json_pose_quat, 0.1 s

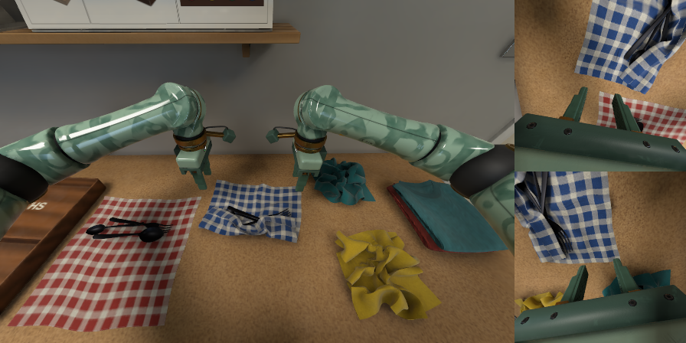R 516 -116 900, -1 1 -100, 100 -2 -1, 45. L 519 148 905, 0 0 -100, -100 4 0, 44. Base. Head 0 46. Camera 195 0 1265, 70 0 -72, 0 -100 0
{"right": {"position": [0.516, -0.116, 0.900], "rotation": [0.008, -0.713, -0.701, -0.002], "gripper": 0.045}, "left": {"position": [0.519, 0.148, 0.905], "rotation": [0.001, -0.693, 0.721, -0.002], "gripper": 0.044}, "base": [0.000, 0.000, 0.000], "head": [0.001, 0.799]}

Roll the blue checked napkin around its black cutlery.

{"right": {"position": [0.510, -0.109, 0.901], "rotation": [0.007, -0.713, -0.701, -0.002]}, "left": {"position": [0.520, 0.148, 0.904]}}
